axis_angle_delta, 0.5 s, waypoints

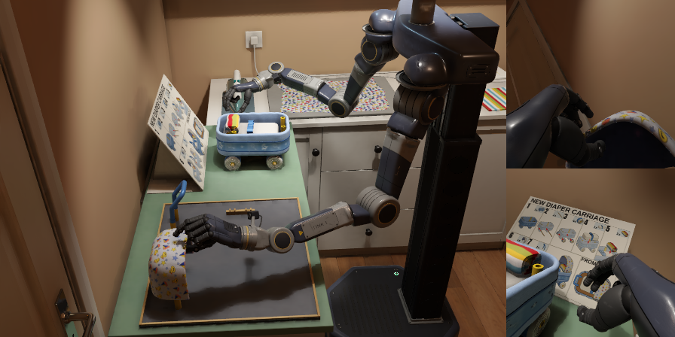R 582 -392 127, 40 50 -77, 86 7 50, 30, tips 15 24 124, 24 69 125, 7 69 125, -10 40 66, -22 39 60. L 690 428 167, 92 14 -38, -37 -6 -93, 24, tips 15 -19 124, 15 -74 125, 6 -43 74, -10 -40 66, -22 -39 60. Base. Camera 509 1392 973, 0 -85 -53, -100 2 -3

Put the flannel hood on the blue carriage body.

right position: 0.0 -0.1 0.0; gripper: 3.0; thumb: 0.0 0.0 0.0; index: -0.1 0.0 0.1; middle: -0.1 0.0 0.0; ring: 0.0 0.0 0.0; little: 0.0 -0.1 -0.1
left position: 4.5 0.2 -0.4; rotation: 0.77 0.14 0.63 0.7; gripper: 2.4; thumb: 0.0 0.0 0.0; index: 0.0 0.0 0.0; middle: 0.0 0.0 0.0; ring: 0.0 0.0 -0.1; little: 0.0 0.0 0.0
base: 0.0 0.0 0.0
